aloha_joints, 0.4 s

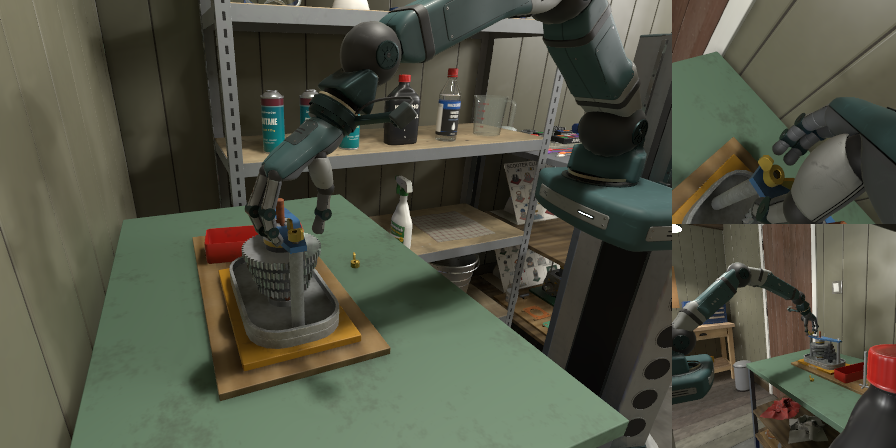R joints -23 42 70 31 0, 709 286 972, 0 0 -100, 92 38 0, 45, tips 15 17 124, 24 77 125, 7 77 125. Torso joints 566. Camera 716 764 1176, -11 -92 -38, -99 12 1
[-0.394, 0.725, 1.229, 0.541, 0.000, 0.47, 0.015, 0.017, 0.124, 0.024, 0.077, 0.125, 0.007, 0.077, 0.125, 0.566]

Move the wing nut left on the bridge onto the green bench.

[-0.394, 0.726, 1.229, 0.541, 0.001, 0.27, 0.016, 0.029, 0.123, 0.023, 0.067, 0.125, 0.006, 0.066, 0.124, 0.566]
